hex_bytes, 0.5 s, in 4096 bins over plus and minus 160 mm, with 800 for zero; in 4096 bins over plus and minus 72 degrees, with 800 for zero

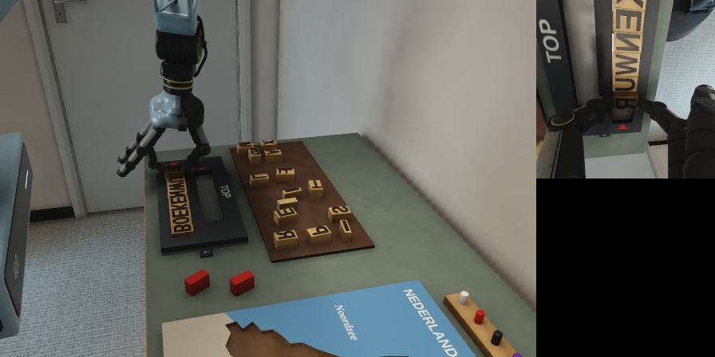R -206 496 919, -12 99 -4, -96 -13 -23, 36, tips 0 -31 176, 30 110 169, 0 29 178, -30 111 168. Camera 536, 0 50 87, 100 -1 0

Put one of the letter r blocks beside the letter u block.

81E7EC82F832801801DCF800800800800800800800800800800800800
